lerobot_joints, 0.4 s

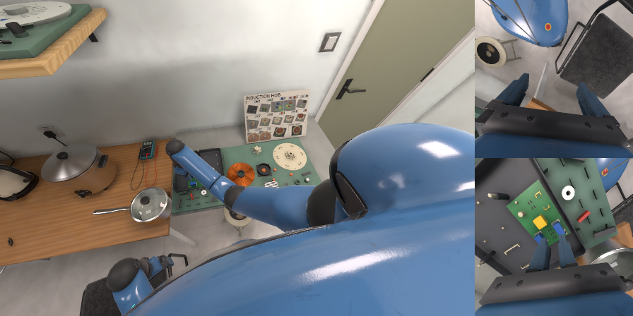R joints -25 30 75 1 -107 -25, 551 11 896, -4 0 -100, -78 63 3, 22. L joints 13 -34 137 0 -103 -2, 221 248 861, 0 0 -100, -20 98 0, 94. Torso joints 705. Base. Camera 94 -32 1620, 51 -26 -82, -45 -89 0
{"right_j1.pos": -25.3, "right_j2.pos": 30.1, "right_j3.pos": 74.7, "right_j4.pos": 1.0, "right_j5.pos": -106.7, "right_j6.pos": -25.5, "right_grip.pos": 23, "left_j1.pos": 13.2, "left_j2.pos": -34.1, "left_j3.pos": 137.3, "left_j4.pos": 0.1, "left_j5.pos": -103.3, "left_j6.pos": -1.7, "left_grip.pos": 100, "t1.pos": 705.2, "forward.pos": 0.0, "left.pos": 0.0, "turn_left.pos": 0.0}

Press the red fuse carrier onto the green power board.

{"right_j1.pos": -28.8, "right_j2.pos": 26.4, "right_j3.pos": 79.1, "right_j4.pos": 2.5, "right_j5.pos": -110.1, "right_j6.pos": 10.0, "right_grip.pos": 23, "left_j1.pos": 13.2, "left_j2.pos": -34.1, "left_j3.pos": 137.3, "left_j4.pos": 0.1, "left_j5.pos": -103.3, "left_j6.pos": -1.8, "left_grip.pos": 100, "t1.pos": 705.2, "forward.pos": 0.1, "left.pos": -0.1, "turn_left.pos": 0.0}
